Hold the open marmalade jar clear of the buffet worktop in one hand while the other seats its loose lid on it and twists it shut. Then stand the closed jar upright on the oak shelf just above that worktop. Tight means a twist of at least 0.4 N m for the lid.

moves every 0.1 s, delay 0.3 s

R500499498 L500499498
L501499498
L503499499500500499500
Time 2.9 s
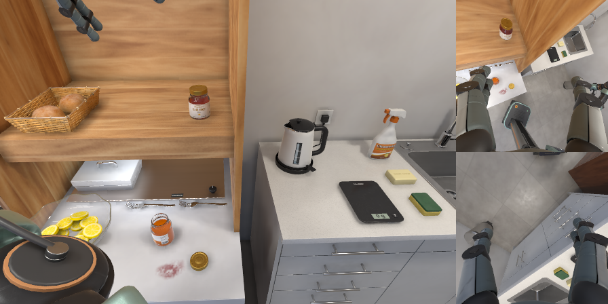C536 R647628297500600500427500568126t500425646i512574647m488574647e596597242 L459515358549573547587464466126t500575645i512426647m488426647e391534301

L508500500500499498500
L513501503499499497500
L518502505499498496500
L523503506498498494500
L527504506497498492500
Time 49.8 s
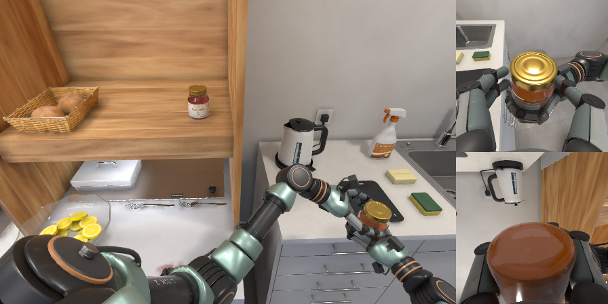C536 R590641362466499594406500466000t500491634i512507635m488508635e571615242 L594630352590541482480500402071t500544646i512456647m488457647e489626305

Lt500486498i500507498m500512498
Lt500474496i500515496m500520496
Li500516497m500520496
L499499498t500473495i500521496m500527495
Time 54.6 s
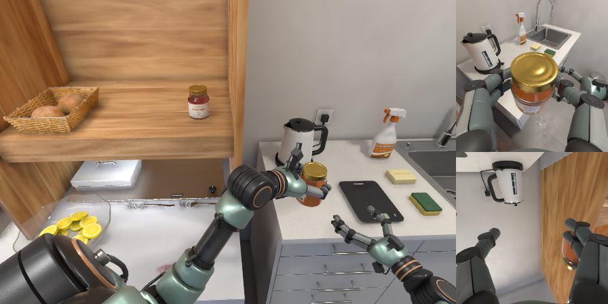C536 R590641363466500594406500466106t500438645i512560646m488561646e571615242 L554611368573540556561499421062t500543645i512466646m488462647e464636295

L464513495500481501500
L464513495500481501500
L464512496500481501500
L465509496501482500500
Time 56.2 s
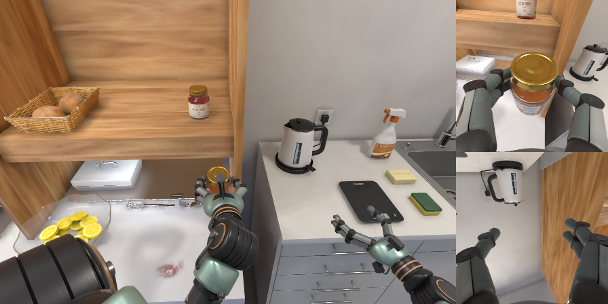C536 R591641363466500594406500466106t500438645i512560646m488561646e572615243 L493613370483523596598500518062t500543645i512466646m488462647e458640261

L481453521505491501500
L481455523504492501500
L480458526502493501500
L478460529501493501500
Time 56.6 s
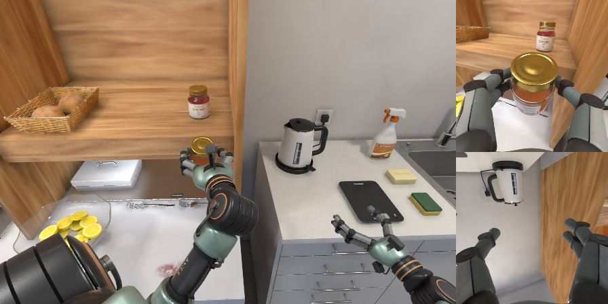C536 R591641363466500594406500466106t500438645i512560646m488561646e572615243 L483594378467512593594500534062t500543645i512466646m488462647e455639283

L475466531499493500500
L472473533497493499500
L469481534495493497500
L466489534493494495500
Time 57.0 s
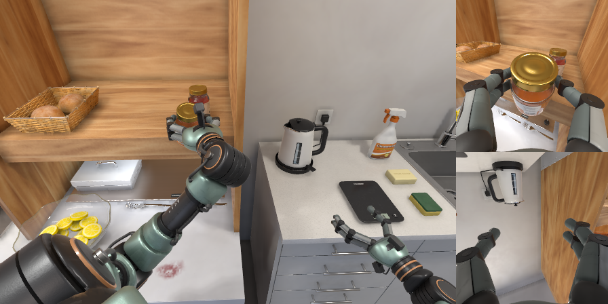C536 R590641363466500594406500466106t500438645i512560646m488561646e571615242 L474577391456510589590500544062t500543645i512466646m488462647e446626313

L464495534491494494500
L464501531489493493500
L469506526489494492500
L477511519491496493500
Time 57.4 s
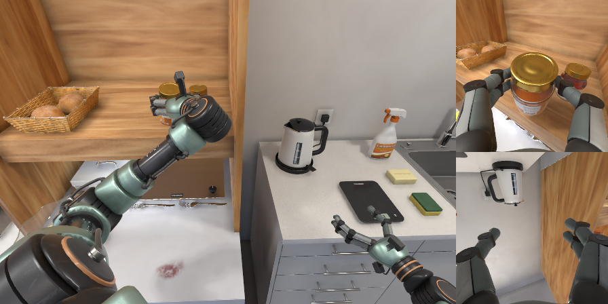C536 R591641362466500594406500466106t500438645i512560646m488561646e572615242 L460572407448521583585500553062t500543645i512466646m488462647e429603330

L485513511494498496500
L493514504497499498500
L497512499
L499509497
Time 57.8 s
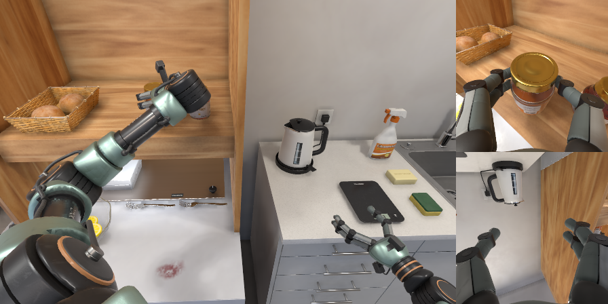C536 R591641362466500594406500466106t500438645i512560646m488561646e572615242 L447576418445539574580500560062t500543645i512466646m488462647e421589334

L500504497
L500501497
L500500497
hold
